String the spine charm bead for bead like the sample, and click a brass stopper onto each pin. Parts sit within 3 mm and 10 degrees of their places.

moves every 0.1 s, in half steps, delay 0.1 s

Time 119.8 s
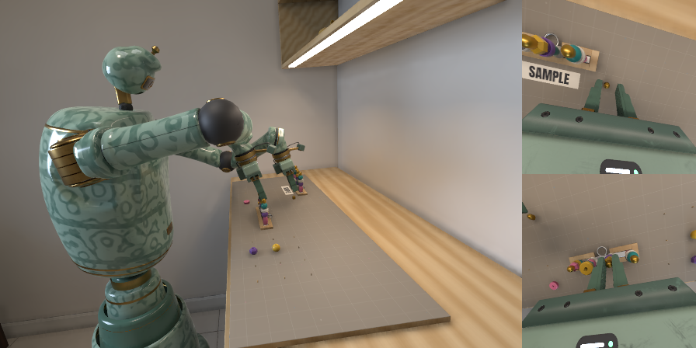C514 R497574466529596503511500401012e481506393 L529582510529596502510499400025e460557551

R498496502
R498490502
R498488500
hold
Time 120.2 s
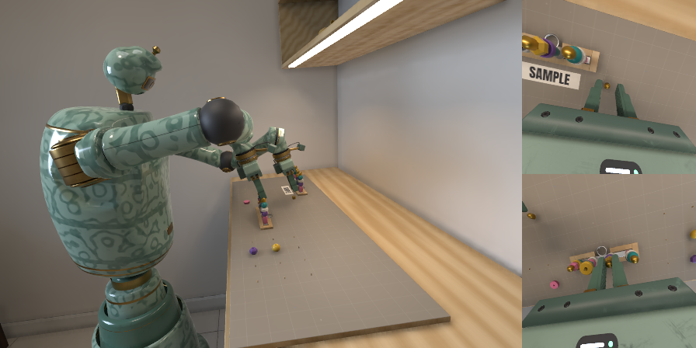C514 R497573466528596503511500401012e481505393 L529582511529596502510499400025e460557551

R498496500
hold
hold
R498500500 L498522500500502500500
R498504500 L498544500
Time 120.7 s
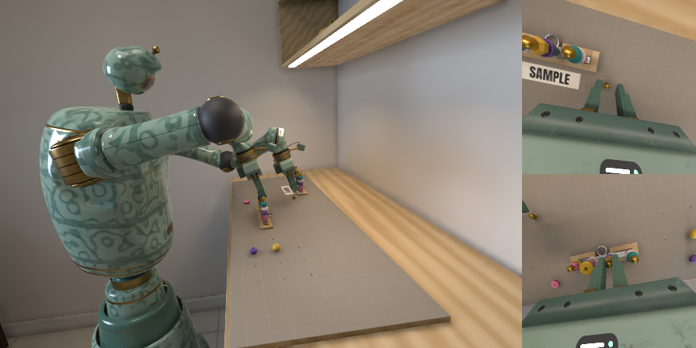C514 R497572466528596503511500401012e481505393 L529583511530596502510499400025e460557551

R500506500 L498546500
R500504500 L498532500
R498502500 L498514500
hold
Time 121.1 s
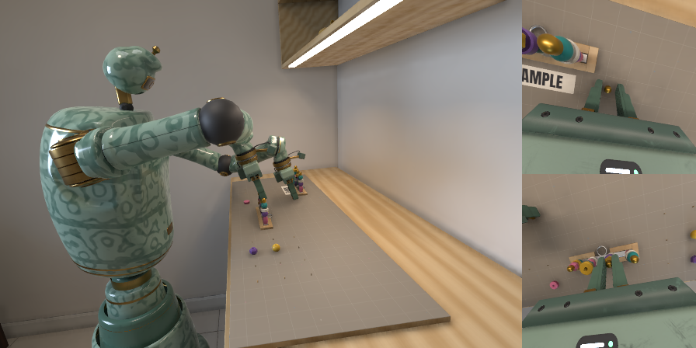C514 R497573466528596503511500401012e481506393 L529591511529596502509499400025e458562551

hold
R498498500500500500510 L498500500500502500475
hold
hold
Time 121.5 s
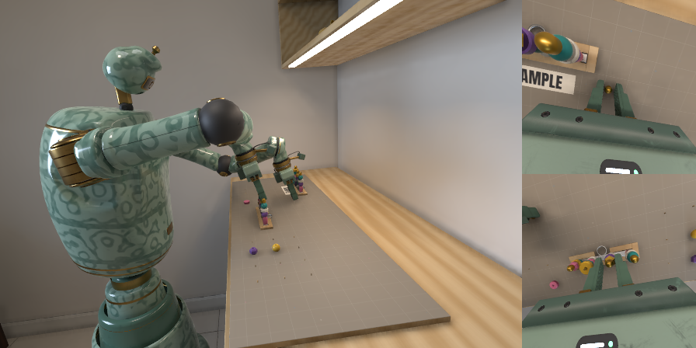C514 R497573466528596503511500401022e481506393 L529591511529596502508499400012e457562551

R500500500
R500498500 L500496500
R494480495 L500486500
R491460489500500498500 L496472496
R495444471501500494500 L482464480
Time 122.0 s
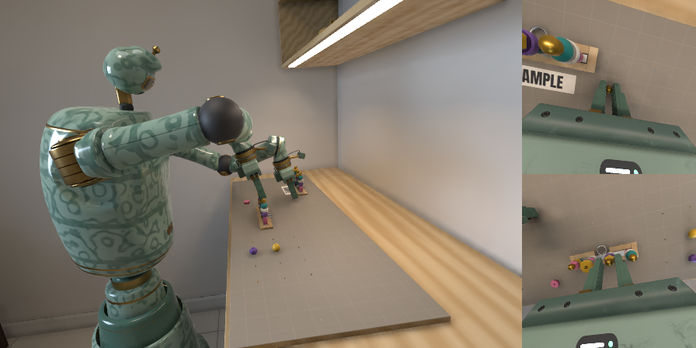C514 R496571466528596503511500401022e480505393 L529590511529596502508499400012e458561551

R501438452501500490513 L466462462
R509446435501500490500 L452458445
R518458426501500490500 L445454436500498502500
R525472420501500490500 L443454434
